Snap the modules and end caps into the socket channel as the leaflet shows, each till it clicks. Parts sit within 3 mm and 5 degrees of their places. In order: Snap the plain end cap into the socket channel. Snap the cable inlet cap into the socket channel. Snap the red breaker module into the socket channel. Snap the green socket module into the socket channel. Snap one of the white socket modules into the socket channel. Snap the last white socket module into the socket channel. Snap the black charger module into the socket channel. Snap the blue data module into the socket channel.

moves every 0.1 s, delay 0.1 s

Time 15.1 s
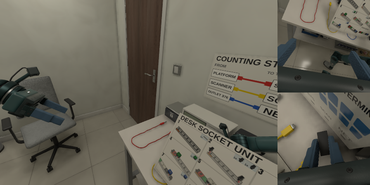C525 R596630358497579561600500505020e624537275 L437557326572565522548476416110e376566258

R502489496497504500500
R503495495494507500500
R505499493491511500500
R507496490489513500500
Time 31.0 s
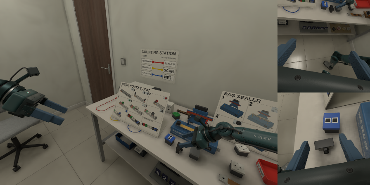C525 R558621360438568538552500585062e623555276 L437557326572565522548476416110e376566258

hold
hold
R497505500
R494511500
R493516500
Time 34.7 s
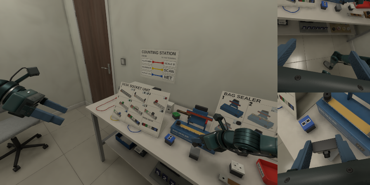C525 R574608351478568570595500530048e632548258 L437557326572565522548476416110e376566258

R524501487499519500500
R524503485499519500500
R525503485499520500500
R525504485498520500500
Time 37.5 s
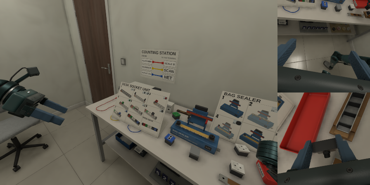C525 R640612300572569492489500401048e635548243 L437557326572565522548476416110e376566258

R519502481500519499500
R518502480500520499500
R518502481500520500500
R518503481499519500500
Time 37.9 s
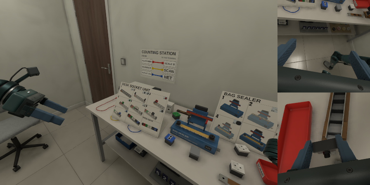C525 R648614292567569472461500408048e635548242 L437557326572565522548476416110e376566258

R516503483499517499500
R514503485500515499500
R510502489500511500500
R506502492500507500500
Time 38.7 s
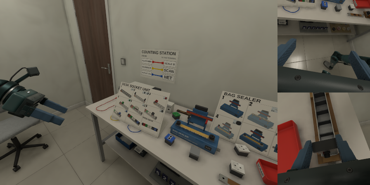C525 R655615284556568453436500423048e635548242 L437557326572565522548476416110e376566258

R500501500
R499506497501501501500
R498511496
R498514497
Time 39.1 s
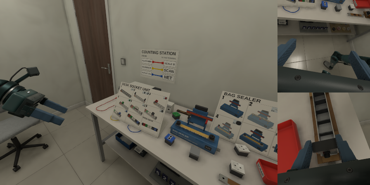C525 R655617284555569454436500423048e635548242 L437557326572565522548476416110e376566258

R499516499
R500517500
R500516501
R500515500501500500500
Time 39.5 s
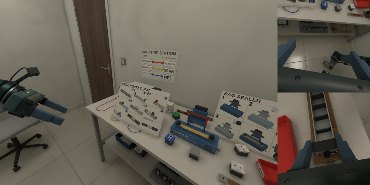C525 R655623283555569453436500424048e635549244 L437557326572565522548476416110e376566258

R499515500
R500514500
R500512501
R499510501
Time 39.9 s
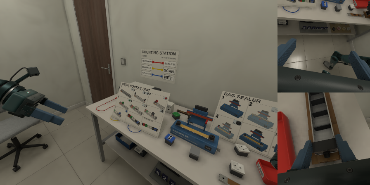C525 R655628283556569453435501424048e635550247 L437557327572565522548476416110e376566258

hold
hold
hold
R500504500
R500501500
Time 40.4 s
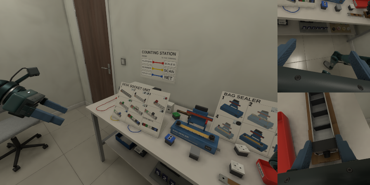C525 R655629284557568453435501424048e635550248 L437557327572565522548476416110e376566258

R499498501
R499496501
hold
R499497501
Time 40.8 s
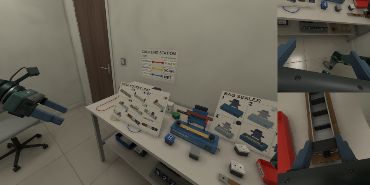C525 R655628283556569454436501424048e634549246 L437556326572565522548476416110e376566258

hold
hold
R499502501
R499505501
R499503501
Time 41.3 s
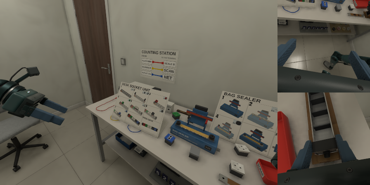C525 R655628283556569454436501424048e634549246 L437557326572565522548476416110e376566258

R499500501500500501514
hold
hold
hold
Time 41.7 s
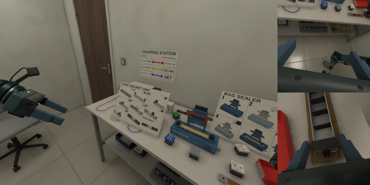C525 R654629283555569454436500424062e634550247 L437557326572565522548476416110e376566258

R500499499
R501493499
R501486500
R503483500
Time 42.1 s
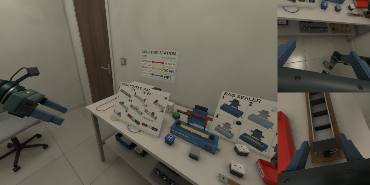C525 R655627283555569454436500423062e634549246 L437557326572565522548476416110e376566258

R507482499
R515477497500501500500
R523470497500502500500
R530465496500502500500
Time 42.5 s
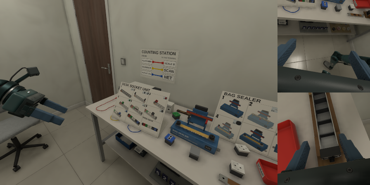C525 R659618283555570453435500424062e635548241 L437557326572565522548476416110e376566258

R534464495500502500500
R537464494500503500500
R539465494500503500496e501501492
R539465495500502500500e501502496
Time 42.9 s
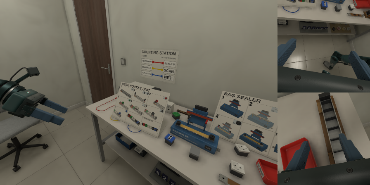C525 R673603281552570452432500427062e635546235 L437557326572565522548476416110e376566258

R539466495500502500500e501501500
R535470495e500500504
R530475496500501499500
R522482497500501499500
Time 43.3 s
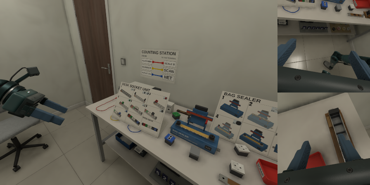C525 R689590278550571451430499428058e635547235 L437557326572565522548476416110e376566258

R514488499
R507494500
hold
hold
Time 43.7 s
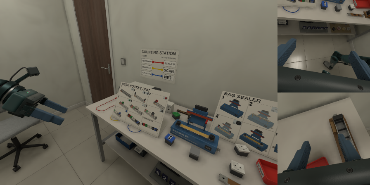C525 R694585278550571450430500429058e635546237 L437557326572565522548476416110e376566258

hold
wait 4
B502501500
B507503502
B515506503
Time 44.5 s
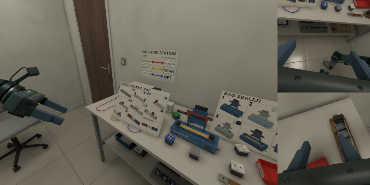C525 R694585278550571450430500429058e635546237 L437556327572565522548476416110e376566258

B523509505
B530512506
R499500501 B537515508
B544518510
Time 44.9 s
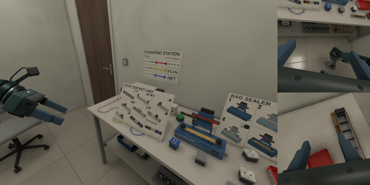C525 R694585278550571451430500429058e635546237 L437556326572565522548476416110e376566258

B550521511
B555523512
B559525513
B562526514
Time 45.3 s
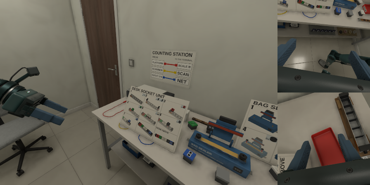C525 R694585278550571450430500429058e635546237 L437556326572565522548476416110e376566258

B565527514
R500500500 B567528514
B568529515
B567529515
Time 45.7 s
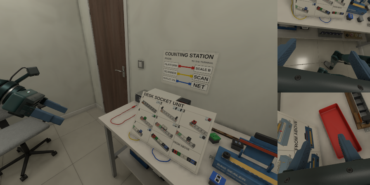C525 R694585278550571450430500429058e635546237 L437556326572565522548476416110e376566258

B566528515
B565527514
B562526514
B558524513
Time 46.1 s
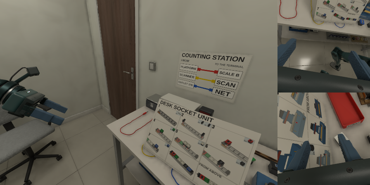C525 R694585278550571450430500429058e635546237 L437557326572565522548476416110e376566258

B554522512
B549520510
B543518509
B535515508
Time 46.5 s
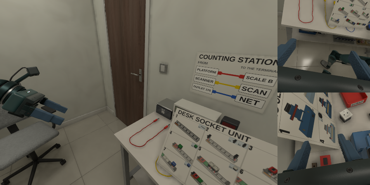C525 R694585278550571450430500429058e635546236 L437557326572565522548476416110e376566258

B529512507
B521509505
B514505503
B506502501
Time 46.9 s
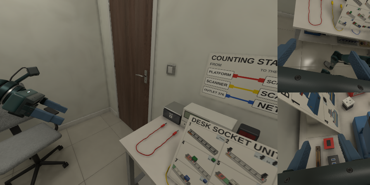C525 R694585278551571450430500429058e635546236 L437557326572565522548476416110e376566257

hold
hold
hold
hold
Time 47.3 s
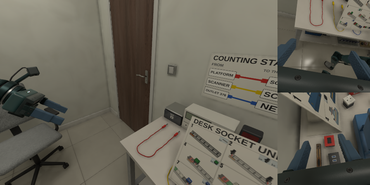C525 R694585278550571450430500429058e635546237 L437556326572565522548476416110e376566258

R502508498
R504517495500501500500
R507529490500502501500
R509538488501502501500
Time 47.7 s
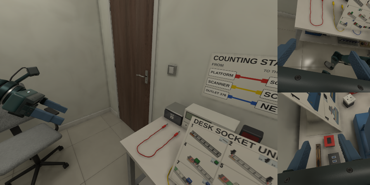C525 R695589277550571450429500429058e635546236 L437557326572565522548476416110e376566258

R512545486501503501500
R512549486502503501500
R511546487502502501500
R510540488501501501500
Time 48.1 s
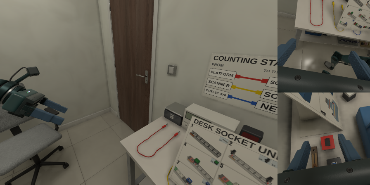C525 R699607272547572449426500432058e635547238 L437557326572565522548476416110e376566258

R507529491501501501500
R504519494
R502509497
hold
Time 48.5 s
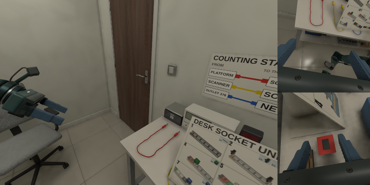C525 R702620268545573449425500434058e635548242 L437557326572565522548476416110e376566258

hold
hold
hold
R500500500
hold
R500500499
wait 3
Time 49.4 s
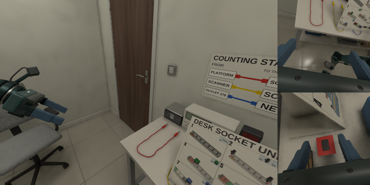C525 R703621267545573449425500434058e635548242 L437557326572565522548476416110e376566258

R502507499500501500500
R503514498
R503519498
R503519498500501500500
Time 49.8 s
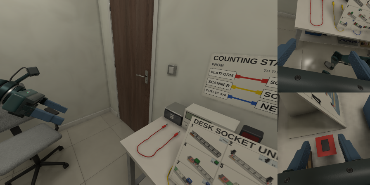C525 R703624267545573449425500434058e635549244 L437557326572565522548476416110e376566258

R502516498
R501512499
R500507499
hold
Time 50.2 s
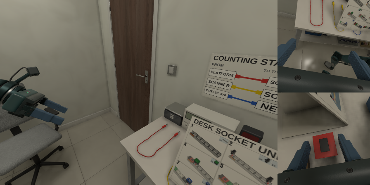C525 R704631266544573448424500435058e634551249 L437557326572565522548476416110e376566258

hold
R500500501500500500494
hold
R500500500500500500494
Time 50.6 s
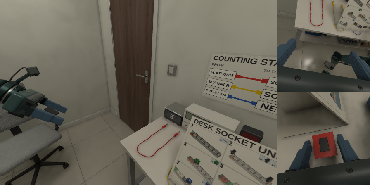C525 R704631266545573448424500435052e634552250 L437557326572565522548476416110e376566258

hold
R500500500500500500494
hold
hold
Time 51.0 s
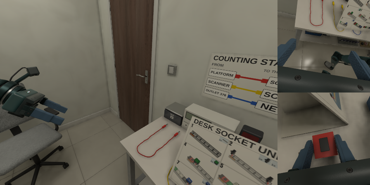C525 R704631266545573448424500435045e634552250 L437557326572565522548476416110e376566258

hold
R500492501500499500494
R501483502501497501500
R502471505501493501500
R503464509501488502500
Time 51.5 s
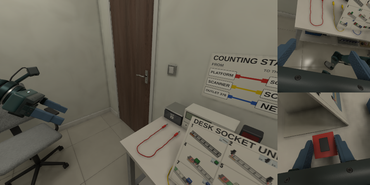C525 R704628267545574449425500433044e634550247 L437557326572565522548476416110e376566258

R504462512501484502500e503492468
R504465512502482502500e502495469
R503468510502482502500e500496471
R502471508501481502500e498496472
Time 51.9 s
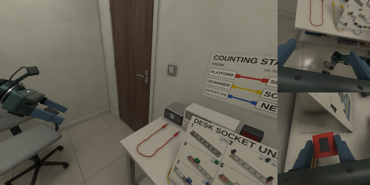C525 R706612271553576462441500419044e635546234 L437556326572565522548476416110e376566258

R499474507500481502500
R497475505500481502500
R495476503501481502500
R493477500501481502500
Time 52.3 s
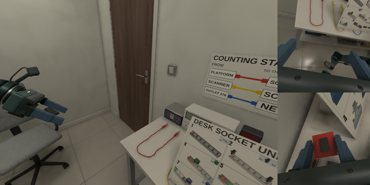C525 R705601274559578478465500406044e634545223 L437557326572565522548476416110e376566258

R490478499500481501500
R488479498499482501500e491500471
R489481498500483501500e491501474
R490484498500485501500
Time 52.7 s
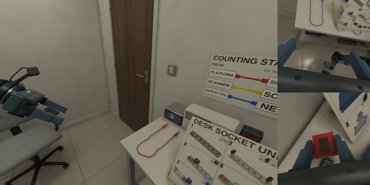C525 R701592273561579495492500400044e631543211 L437557326572565522548476416110e376566258

R492489498500489500500
R495493499500493500500
R498497500
R500499500500499500500
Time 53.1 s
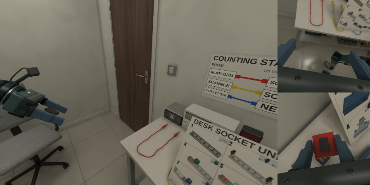C525 R698587273561579506510500400044e628543204 L437557326572565522548476416110e376566258

hold
hold
B499500500
B494498496
B485494490
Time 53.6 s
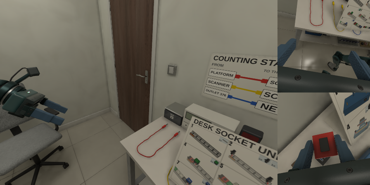C525 R698586273561579506510500401044e628543204 L437557326572565522548476416110e376566258

B474490482
B463487475
B454484469
B446481465
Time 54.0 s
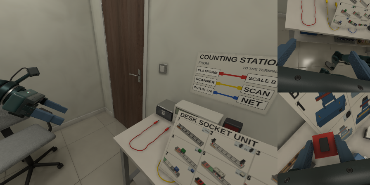C525 R698586273561579506510500401044e627543207 L437557326572565522548475416110e374566258

B441479461
R500500499 B437479458
B435478456
B436478457
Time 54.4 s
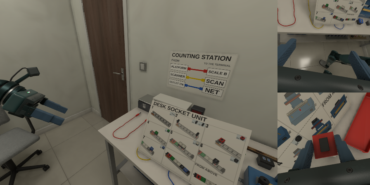C525 R698586273561579506510500401044e627543209 L437557326572565522548476416110e373566259

B439479459
B443481462
B449483465
B456485470
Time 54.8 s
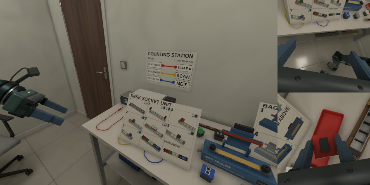C525 R698586273561579507510500401044e627543208 L437557327572565522548476416110e374566259

B465488477
B476491484
B488495491
hold
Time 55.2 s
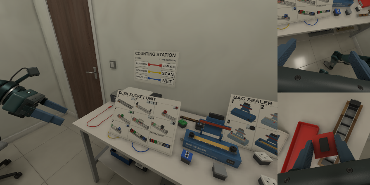C525 R698586273561579507511500401044e628543205 L437557327572565522548476416110e375566258

hold
hold
hold
hold
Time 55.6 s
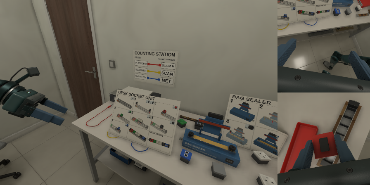C525 R698586273561579506510500401044e628543203 L437557326572565522548476416110e376566258

hold
hold
R499502500500497500500
R499506500500494500500
R498510501500490500500
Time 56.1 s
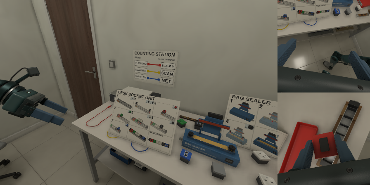C525 R698587273561579508513500401044e628543203 L437557326572565522548476416110e376566258

R496514501500487500500
R495516501500484500500
R495518501500482500500
R495518500500482500500e493508487
